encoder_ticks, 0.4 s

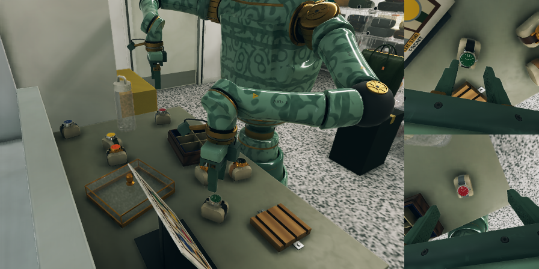R joints 110 59 -114 131 -121 91 -119, 367 -242 176, -1 0 -100, -28 -96 1, 110. L joints 58 59 -59 104 106 -109 18, 459 331 110, 0 -2 -100, -83 -55 1, 41. Torso joints 313. Base. Camera 782 761 539, -47 -73 -49, -85 52 3
3296,2722,755,3542,668,3081,690,110,2712,2722,1372,3235,3250,812,2257,41,313,0,0,2048

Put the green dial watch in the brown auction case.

3296,2722,754,3542,668,3082,691,110,2708,2726,1377,3219,3246,820,2227,41,313,0,0,2048
